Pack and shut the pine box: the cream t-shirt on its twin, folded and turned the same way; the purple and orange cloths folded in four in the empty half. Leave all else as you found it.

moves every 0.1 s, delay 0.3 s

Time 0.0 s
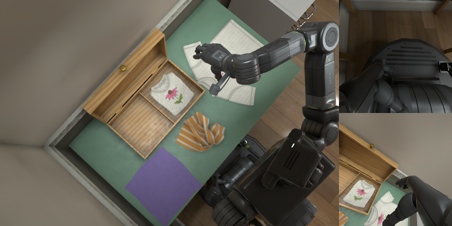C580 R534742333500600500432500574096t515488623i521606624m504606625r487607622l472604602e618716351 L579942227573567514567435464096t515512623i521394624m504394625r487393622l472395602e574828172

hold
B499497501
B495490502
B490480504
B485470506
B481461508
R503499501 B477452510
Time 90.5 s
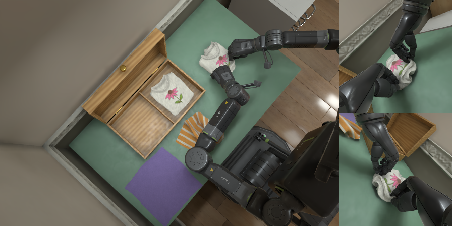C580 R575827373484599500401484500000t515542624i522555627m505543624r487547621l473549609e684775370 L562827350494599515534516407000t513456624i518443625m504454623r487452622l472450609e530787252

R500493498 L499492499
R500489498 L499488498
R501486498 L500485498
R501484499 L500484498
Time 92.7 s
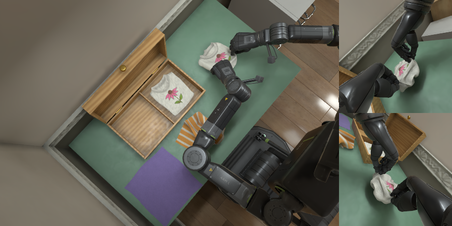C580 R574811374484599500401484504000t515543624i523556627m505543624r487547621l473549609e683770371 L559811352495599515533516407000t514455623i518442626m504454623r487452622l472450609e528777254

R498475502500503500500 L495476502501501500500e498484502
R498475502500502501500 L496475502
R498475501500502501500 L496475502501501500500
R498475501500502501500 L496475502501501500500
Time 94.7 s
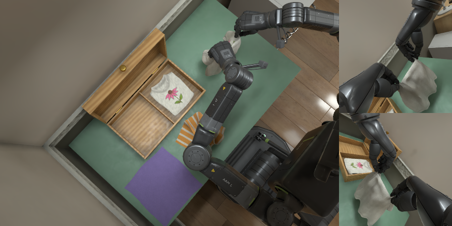C580 R570775378480598503403480515000t515543624i523556627m506544624r487547621l473549609e677759374 L551774357494598520529521407000t514455623i518442626m504454623r487452622l472450609e527758257

hold
hold
hold
hold
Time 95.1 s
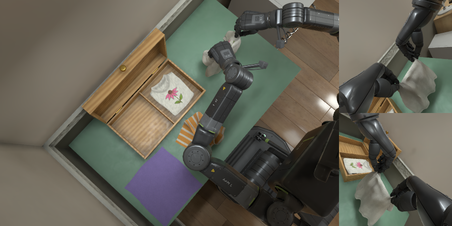C580 R570775378480598503403479515000t515543624i523556627m506544624r487547621l473549609e677759374 L552774357494598520529521407000t514455623i518442626m504454623r487452622l472450609e527758257

hold
hold
hold
hold
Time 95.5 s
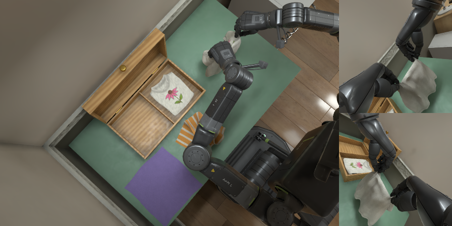C580 R570775378480598503403480515000t515543624i523556627m506544624r487547621l473549609e677759374 L552774357494598520529521407000t514455623i518442626m504454623r487452622l472450609e527758257

R500498498
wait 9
B496493498
B490482495
B483468492
R506498501500500501500 B477457490
B472449488
B470446486
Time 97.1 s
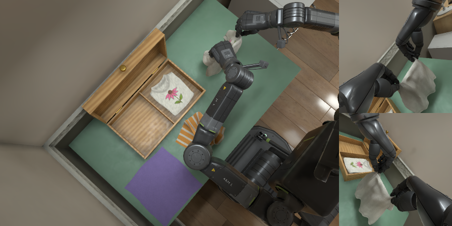C580 R575775380480598503403480516000t515543624i523556627m506544624r487547621l473549609e686759376 L556775358495598520528521406000t514455623i518442626m504454623r487452622l472450609e534758261

B470444485
B472448487
B475454489
R498499498 B480464491
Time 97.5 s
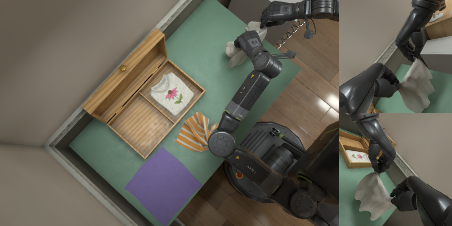C580 R605775391479598504404479519000t515543624i523556627m506544624r487547621l473549609e714759382 L585774370494598520524521405000t514455623i518442626m504454623r487452622l472450609e558758274

B487476493
B494490497
hold
hold
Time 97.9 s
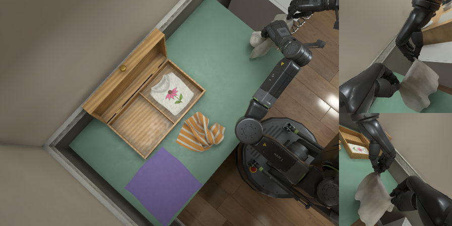C580 R628775399479598504405479522000t515543624i523556627m506544624r487547621l473549609e734759387 L608774379495598520521521405000t514455623i518442626m504454623r487452622l472450609e575758282

hold
hold
hold
hold
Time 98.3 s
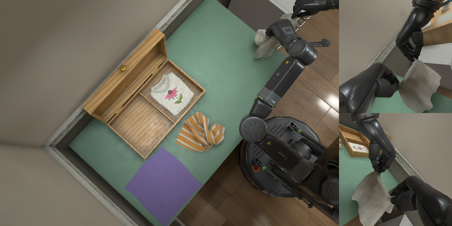C580 R628775399480598505405480522000t515543624i523556627m506544624r487547621l473549609e735759387 L608775379496598520522521405000t514455623i518442626m504454623r487452622l472450609e576758282

hold
hold
hold
hold
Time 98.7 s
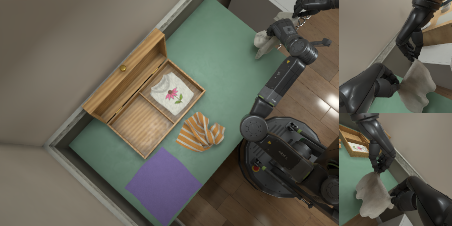C580 R630775400480598505405479523000t515543624i523556627m506544624r487547621l473549609e736759386 L609774380495598520521521405000t514455623i518442626m504454623r487452622l472450609e576758282

R499498498500497500500 L502498496500497500500
R497497497500494499500 L502497494500494500500
R495497496500492499500 L503497492499492500500
R494497495500491499500 L502497492499491499500
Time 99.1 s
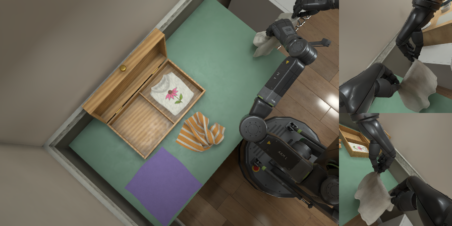C580 R630775400480598504405479522000t515543624i523556627m506544624r487547621l473549609e735759387 L609774379495598520522521405000t514455623i518442626m504454623r487452622l472450609e576758282

R493497495500490499500 L503497491499490499500
R493497496501490499500 L503497490499490499500
R493496496501489499500 L503497490498489500500
R493496495500489498500 L502497490498488499500
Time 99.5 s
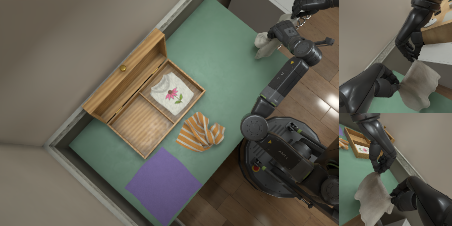C580 R628774398481598502403481511000t515543624i523556627m506544624r487547621l473549609e732759387 L610774377494598519532520407000t514455623i518442626m504454623r487452622l472450609e577757283

R493496494500488498500 L503497489499488499500
R492497494500488498500 L503497489499488499500
R492497495500488499500 L503497489499488500500
R492496495500487499500 L503497489498488500500e506486505
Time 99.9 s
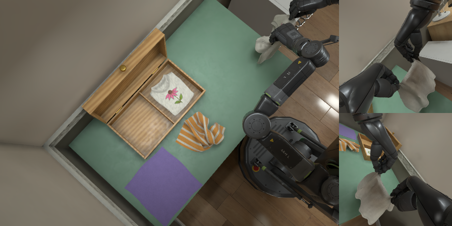C580 R625773397483599499402483496000t515543624i523556627m506544624r487547621l473549609e726760388 L611773373492599515547517413000t514455623i518442626m504454623r487452622l472450609e579755285

R492496495501487499500 L504497488498487499500e505479503
R491496494501487498500 L503497487498486499500e505476502
R490497491501486498500 L503498487499486499500e506477502
R489498487500486498500 L503498486499486499500e506479502
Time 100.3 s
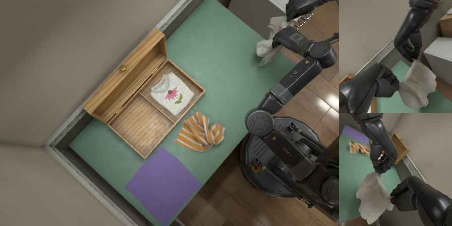C580 R622773395485599497403485479000t515543624i523556627m506544624r487547621l473549609e720759388 L612773369491599512561516422000t514455623i518442626m504454623r487452622l472450609e581750287

R489498486501486499500 L503498485499486499500e507479502
R489499485501486499500 L504499485499486498500e507482502
R490498485501486499500 L504498486499486498500e507482501
R489499485501486498500 L504499485499486499500e508481501
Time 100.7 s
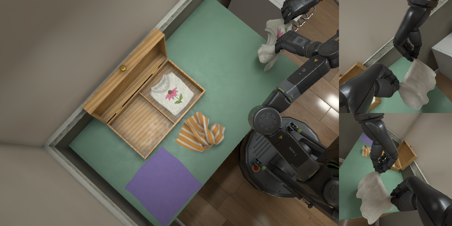C580 R618772392488599495409487461000t516543624i523556627m506544624r487547621l473549609e711759388 L614772364490599509575513435000t514454623i518442626m504454623r487452622l472450609e583742287

R489498485501485498500 L503498485499486499500e509480501
R489499484501485498500 L503498485499486499500e509482501
R489499484501486499500 L503499485498485498500e509483501
R488500485501487499500 L502501486499486498500e509484500
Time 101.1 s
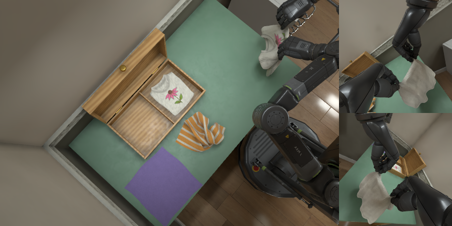C580 R614772386491599494418489444000t516543624i523556627m506544624r487547621l473549609e702758387 L615772359490599506587511451000t514454623i518442626m504454623r487452622l472450609e586734288

R484509489501491498500i496474488 L493509488499491498500e500485493
R479520491502496497500 L483519491498497497500e492488487
R475519493 L474518493499500497500e487487482
R473518491502501499500 L472518492e485494483
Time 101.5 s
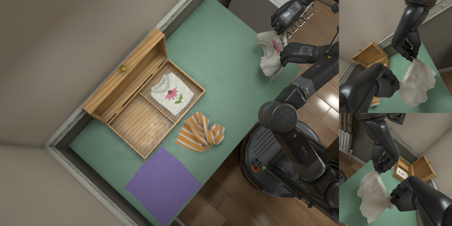C580 R609772381494600494430491429000t516543624i523556627m506543624r487547621l473549609e693757385 L616773353492600503595509469000t515454623i518442626m504454623r487452622l472450609e588728287

R472514492 L472514492e484500484
R472512492 L472512492
R472511492 L472510492
R472509492 L472510492
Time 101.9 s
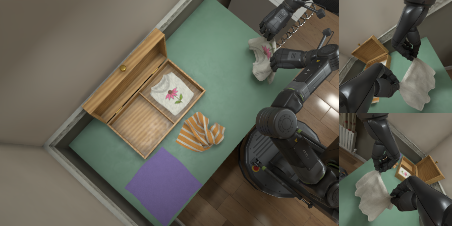C580 R599780378497600496431495428000t516543624i523556627m506543624r487547621l473549609e684758381 L606781350495600502595505470000t515454623i518442626m504454623r487452622l472450609e583725280

R473510492 L473510492
R475510492 L475510492
R477510493499500502500 L476510493501500502500
R478510494498500503500 L478510493501500503500
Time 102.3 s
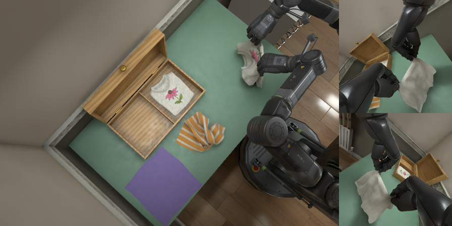C580 R588786375497600496431495428000t516543624i523556627m506543624r487547621l473549609e674759376 L595785348495600502595505470000t515454623i518442626m504454623r487452622l472450609e576728274

R480510495497500503500 L480511494501500504500
R481510494497500503500 L481510494501500504500e493503492
R483509494497500503500 L482509495502500504500
R485507495498500503500 L484507495502500504500
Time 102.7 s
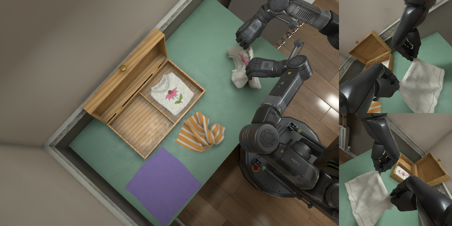C580 R578790373495600494431492428000t516543624i523556627m506543624r487547621l473549609e665759370 L585790345493600503595508469000t515454623i518442626m504454623r487452622l472450609e571731269

R491504497 L491505496
hold
hold
hold
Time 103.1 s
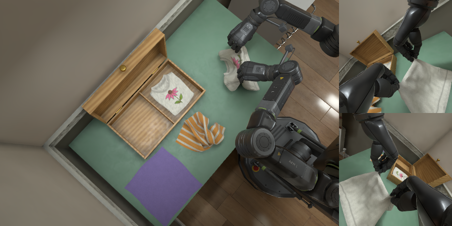C580 R571794371491599490431487428000t516543624i523556627m505543624r487547621l473549609e658759363 L578794343487599504594513470000t515454623i518442626m504454623r487452622l472450609e569732266

hold
hold
hold
R503499499 L502499500
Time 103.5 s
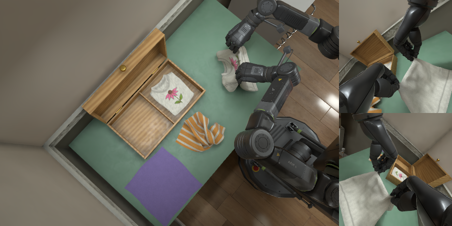C580 R570794371491599490431487428000t516543624i523556627m506543624r487547621l473549609e658759363 L578794343487599505594514470000t515454623i518442626m504454623r487452622l472450609e569732266

hold
hold
L501498500
hold
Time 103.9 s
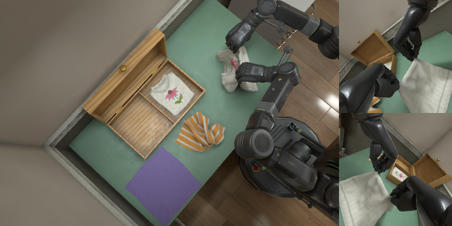C580 R571794371491599490431487429000t516543624i523556627m505543624r487547621l473549609e659759364 L578794343487599505594514470000t515454623i518442626m504454623r487452622l472450609e569732266

hold
R502498498
hold
hold
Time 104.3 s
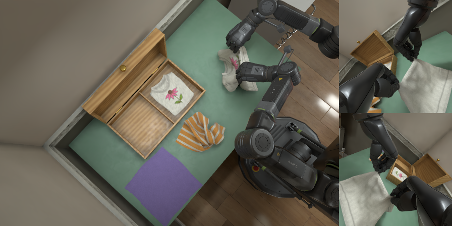C580 R571794371491599490431487429000t516543624i523556627m505543624r487547621l473549609e659759364 L578794343487599505594514470000t515454623i518442626m504454623r487452622l472450609e570732266

hold
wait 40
R504504500498500502500 L504504500501500502500
R507510501497500503500 L507510500501500504500
R511515503496500504500 L510515501501500506500
